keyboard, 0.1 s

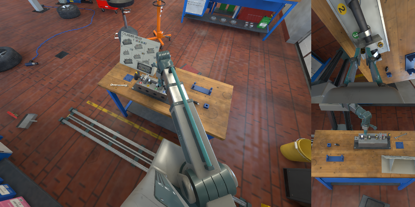R 42 617 534, 0 100 0, 75 0 67, 12. Base. Head 27 60. Camera 777, 0 87 50, 100 0 0

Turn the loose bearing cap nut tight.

> z15
